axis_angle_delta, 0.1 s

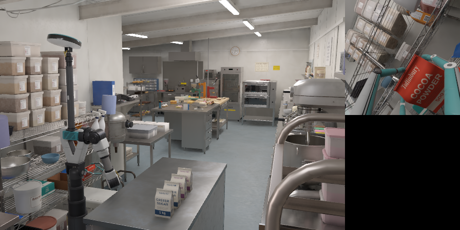R 390 107 263, 0 91 41, 0 41 -91, 94, tips 0 4 196, 62 34 200, -74 43 200. Base. Camera -2092 -1595 1199, 93 34 -16, 34 -94 0

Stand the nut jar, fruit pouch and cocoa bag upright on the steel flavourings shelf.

position: 0.0 0.0 2.3; rotation: 1.00 0.05 0.03 0.4; gripper: 7.9; thumb: 0.0 0.3 -0.1; index: -4.8 -1.0 -0.3; middle: 4.9 -1.4 0.2
base: 0.0 0.0 0.0
